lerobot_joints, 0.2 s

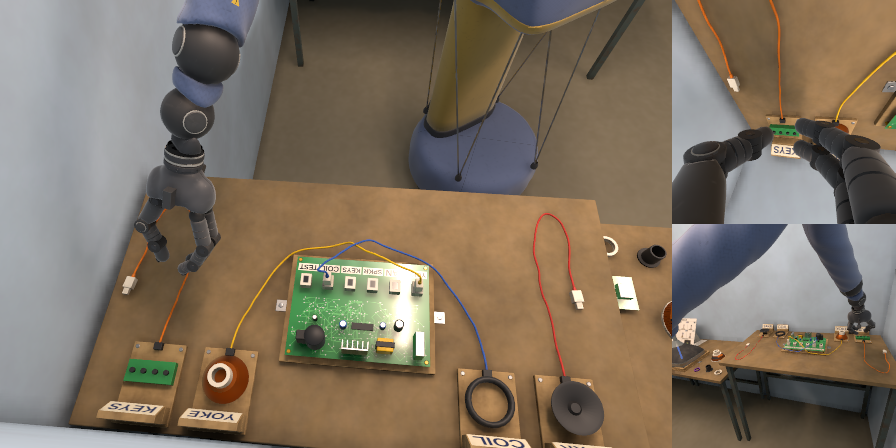R joints 10 126 -67 84 -12 12 42, 355 -1197 149, 33 -48 -81, 69 71 -14, 25, tips 0 -25 176, 15 23 178, -15 23 178. Torso joints 605. Base. Camera 770 -1082 855, -42 21 -89, 48 88 -2
{"j1.pos": 9.6, "j2.pos": 126.0, "j3.pos": -67.3, "j4.pos": 84.2, "j5.pos": -11.7, "j6.pos": 11.7, "j7.pos": 42.4, "grip.pos": 17, "thumb_x.pos": 0.0, "thumb_y.pos": -24.6, "thumb_z.pos": 176.3, "index_x.pos": 15.2, "index_y.pos": 22.9, "index_z.pos": 177.9, "middle_x.pos": -15.2, "middle_y.pos": 23.3, "middle_z.pos": 177.9, "t1.pos": 604.7, "forward.pos": 0.0, "left.pos": 0.0, "turn_left.pos": 0.0}

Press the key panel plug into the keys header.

{"j1.pos": 17.0, "j2.pos": 123.4, "j3.pos": -73.7, "j4.pos": 82.9, "j5.pos": -7.0, "j6.pos": 5.9, "j7.pos": 47.7, "grip.pos": 16, "thumb_x.pos": 0.0, "thumb_y.pos": -24.2, "thumb_z.pos": 176.3, "index_x.pos": 15.2, "index_y.pos": 22.6, "index_z.pos": 177.8, "middle_x.pos": -15.2, "middle_y.pos": 22.5, "middle_z.pos": 177.9, "t1.pos": 604.8, "forward.pos": 0.0, "left.pos": 0.0, "turn_left.pos": 0.0}
